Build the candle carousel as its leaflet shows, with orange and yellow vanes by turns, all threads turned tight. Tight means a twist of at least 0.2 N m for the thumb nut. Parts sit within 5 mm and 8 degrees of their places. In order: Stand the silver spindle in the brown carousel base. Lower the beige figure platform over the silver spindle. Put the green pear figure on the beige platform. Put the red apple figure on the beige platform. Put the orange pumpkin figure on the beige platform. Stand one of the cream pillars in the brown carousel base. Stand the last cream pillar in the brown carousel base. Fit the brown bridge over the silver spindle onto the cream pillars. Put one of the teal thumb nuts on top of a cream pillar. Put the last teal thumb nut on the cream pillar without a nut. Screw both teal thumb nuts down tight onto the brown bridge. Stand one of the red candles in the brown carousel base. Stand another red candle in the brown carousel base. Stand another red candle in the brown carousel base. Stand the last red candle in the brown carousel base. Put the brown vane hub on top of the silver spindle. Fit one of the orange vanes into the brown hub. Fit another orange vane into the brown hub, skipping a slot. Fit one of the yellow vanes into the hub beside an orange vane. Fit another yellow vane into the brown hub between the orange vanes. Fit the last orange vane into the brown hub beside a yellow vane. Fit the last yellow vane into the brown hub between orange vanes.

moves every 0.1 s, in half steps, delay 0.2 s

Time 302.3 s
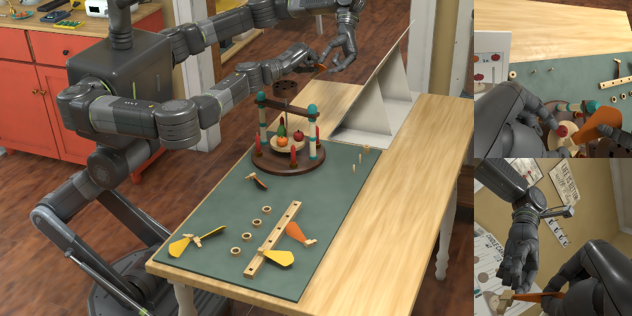C531 R542671644575558532546419538000t515540624i517551625m506545562r490543556l478542551e454661551 L551677657420543458440437549012t515472624i515434626m506457575r490460566l479461560e508656730

L496498499
hold
L489500496
L479506492502502502500
L474510489
Rt506521491 L472512487t500499500i500501500
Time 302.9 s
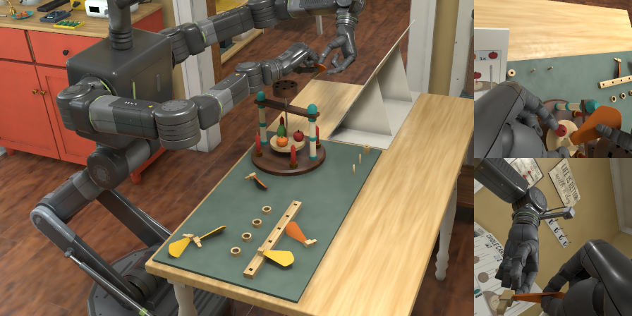C531 R542671643575558532546419538000t515540624i517551625m506545562r490543556l478542551e453661551 L550678656420543458440436549012t515472624i515434626m506457575r490460566l479461560e508656730

L478506490t500495500i500505500
Li500505500
Lt500496500i500506500
L498498500t500496500i500506500
Lt500496500i501506500
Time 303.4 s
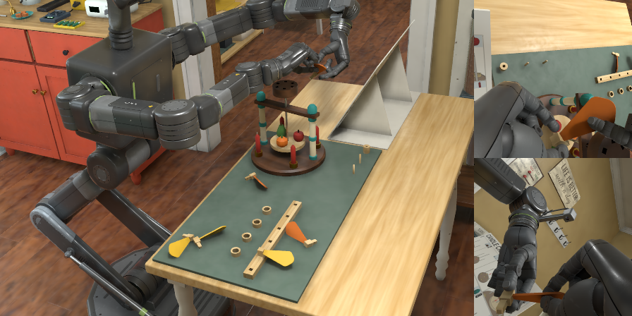C531 R542671643575558532546419538000t515539624i517551625m506545562r490543556l478542551e453661551 L545680654419542459441436549006t515468624i516438626m506457575r490460566l479461560e507658733

Lt500498500i501506500
Lt500496499i501505498m500500499r500500499l500500499
Lt501491497i502510496m500500497r500500497l500500498
Lt501485495i502514494l501500497
Lm500500497r500500497
